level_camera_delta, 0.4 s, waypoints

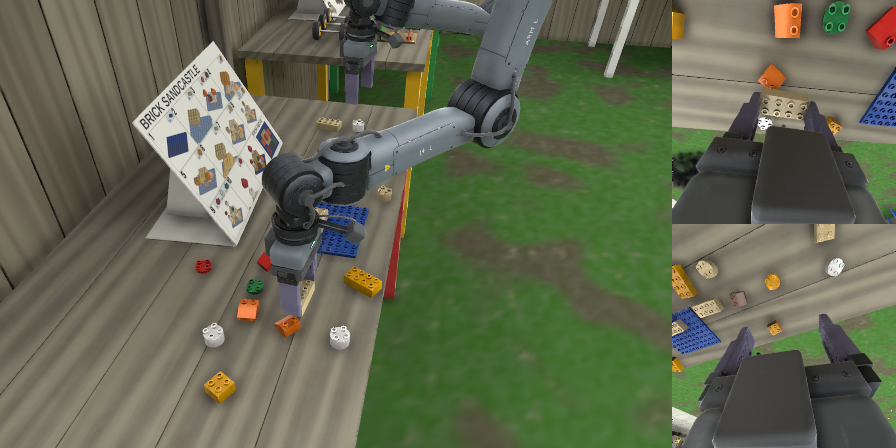R 56 491 1140, 0 100 0, 37 0 93, 94. L -59 592 574, 0 100 -1, 29 1 96, 63. Base. Camera 660, 0 62 79, 100 0 0

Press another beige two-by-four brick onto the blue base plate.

R500500500500500500500 L531501641500495500490 B500500500
